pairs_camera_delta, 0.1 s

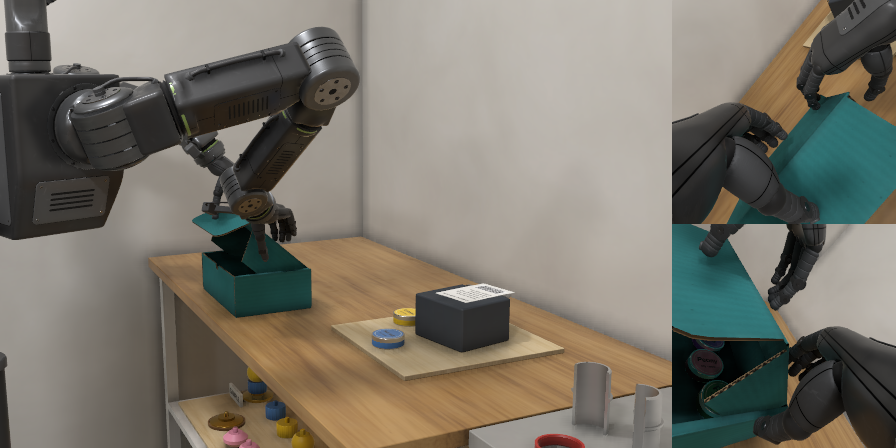R -124 42 1592, 11 86 50, 28 -51 81, 54, tips 13 6 104, 18 74 105, 3 73 105, -11 73 102, -23 75 92. L -198 -20 1656, -4 98 17, -98 0 -21, 68, tips 13 1 105, 18 -80 106, 3 -80 105, -10 -80 102, -23 -78 90. Base. Camera 464, -1 -98 -18

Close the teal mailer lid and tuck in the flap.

R: position x=+31 y=+1 z=+4 rotation rx=-0.4 ry=-1.0 rz=-0.2 grip=-2 thumb thumb_x=+0 thumb_y=-1 thumb_z=+0 index index_x=+0 index_y=-3 index_z=+1 middle middle_x=+0 middle_y=+0 middle_z=+0 ring ring_x=+0 ring_y=+0 ring_z=+0 little little_x=+0 little_y=+0 little_z=+0 | L: position x=+7 y=+20 z=-12 rotation rx=-0.1 ry=-0.3 rz=+0.1 grip=+1 thumb thumb_x=+0 thumb_y=+0 thumb_z=+0 index index_x=+0 index_y=+0 index_z=+0 middle middle_x=+0 middle_y=+0 middle_z=+0 ring ring_x=+0 ring_y=+0 ring_z=+0 little little_x=+0 little_y=+0 little_z=+0 | base forward=+0 left=+0 turn_left=+0.0
